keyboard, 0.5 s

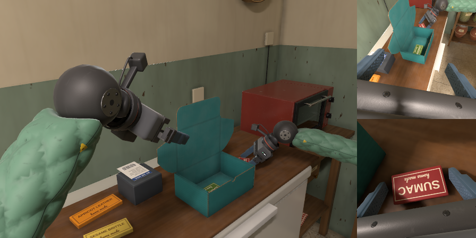R 249 563 990, -69 70 19, 26 0 96, 110. L -44 202 518, 39 50 77, 76 29 -58, 110. Base. Camera 594, -1 35 94, 100 3 0

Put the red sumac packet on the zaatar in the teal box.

R> f1 x23
